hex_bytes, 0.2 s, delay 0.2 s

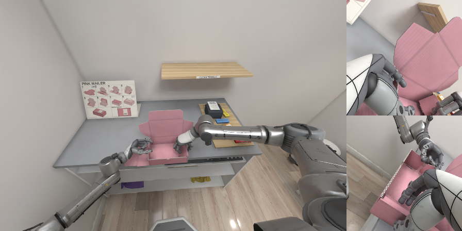R 64 631 375, 4 100 -1, -100 4 -8, 36, tips 14 25 134, 25 73 136, 6 81 135, -11 71 131. L -137 607 388, 99 14 7, 7 -2 -100, 25, tips 14 -23 133, 18 -81 136, 7 -47 79, -11 -44 70. Base. Head -7 42. Camera 681, 0 68 74, 100 0 0

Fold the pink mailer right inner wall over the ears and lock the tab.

7FA7F183498980180AFFF8098497E57FC7C57EC8007CE7F78007E57FA800800800800800800B9A800800800800800800800800800800800800800800800800800
